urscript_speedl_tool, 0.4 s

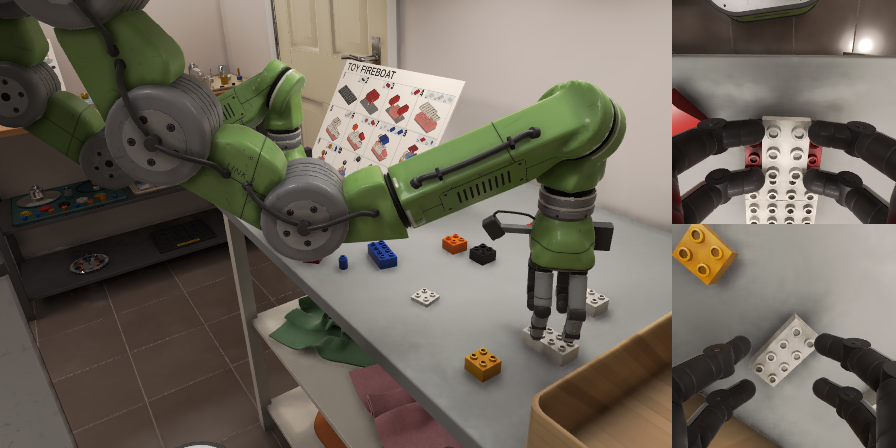R 248 416 545, 0 100 0, 26 0 97, 44, tips 18 -30 147, 18 29 147, -18 29 146, -18 -30 147. L -111 426 906, -1 100 2, -50 -2 87, 26, tips 18 22 130, 18 -20 130, -18 -20 130, -18 21 130. Base. Camera 469, -3 44 90, 100 7 0

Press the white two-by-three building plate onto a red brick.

speedl(in_tool([0.000, 0.000, 0.000, 0.00, 0.00, 0.00]), a=5) # right
rq_move(166) # right
set_thumb([0.000, 0.000, 0.000]) # right
set_index([0.000, 0.000, 0.000]) # right
set_middle([0.000, 0.000, 0.000]) # right
set_ring([0.000, 0.000, 0.000]) # right
speedl(in_tool([-0.006, -0.001, 0.022, 0.01, -0.02, 0.00]), a=5) # left
rq_move(233) # left
set_thumb([0.000, 0.000, 0.000]) # left
set_index([0.000, 0.000, 0.000]) # left
set_middle([0.000, 0.000, 0.000]) # left
set_ring([0.000, 0.000, 0.000]) # left
set_base([0.000, 0.000, 0.000])
